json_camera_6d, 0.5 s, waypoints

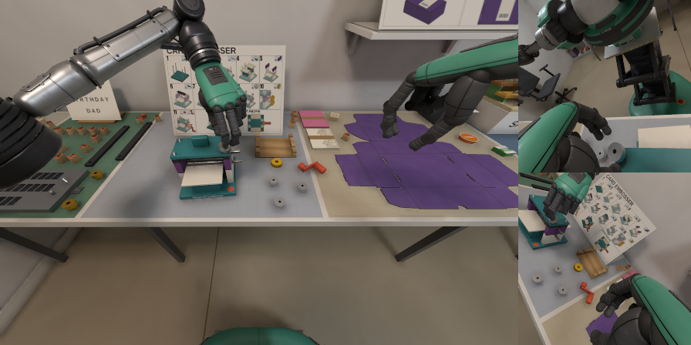R 231 -59 274, 0 69 72, -48 -63 61, 24, tips 15 27 125, 23 66 126, 6 67 126, -10 41 66, -21 39 59. L -81 -82 388, 1 70 71, -57 -58 58, 40, tips 15 -19 124, 23 -74 125, 6 -74 125, -10 -41 64, -22 -40 58. Base. Head 0 32. Camera 389, 0 -69 -72
{"right": {"position": [0.231, -0.059, 0.274], "rotation": [-0.879, 0.343, -0.330, -0.476, -0.635, 0.609], "gripper": 0.024, "thumb": [0.015, 0.027, 0.125], "index": [0.023, 0.066, 0.126], "middle": [0.006, 0.067, 0.126], "ring": [-0.010, 0.041, 0.066], "little": [-0.021, 0.039, 0.059]}, "left": {"position": [-0.081, -0.082, 0.388], "rotation": [-0.825, 0.411, -0.389, -0.566, -0.584, 0.582], "gripper": 0.040, "thumb": [0.015, -0.019, 0.124], "index": [0.023, -0.074, 0.125], "middle": [0.006, -0.074, 0.125], "ring": [-0.010, -0.041, 0.064], "little": [-0.022, -0.040, 0.058]}, "base": [0.000, 0.000, 0.000], "head": [-0.001, 0.553]}

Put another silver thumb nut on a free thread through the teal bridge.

{"right": {"position": [0.241, -0.058, 0.274], "rotation": [-0.892, 0.326, -0.314, -0.452, -0.644, 0.617], "gripper": 0.024, "thumb": [0.015, 0.026, 0.125], "index": [0.023, 0.066, 0.126], "middle": [0.006, 0.067, 0.126], "ring": [-0.010, 0.041, 0.066], "little": [-0.021, 0.039, 0.059]}, "left": {"position": [-0.071, -0.104, 0.363], "rotation": [-0.574, 0.586, -0.572, -0.819, -0.405, 0.407], "gripper": 0.040, "thumb": [0.015, -0.019, 0.124], "index": [0.023, -0.074, 0.125], "middle": [0.006, -0.074, 0.125], "ring": [-0.010, -0.040, 0.066], "little": [-0.022, -0.040, 0.059]}, "base": [0.000, 0.000, 0.000], "head": [0.001, 0.553]}
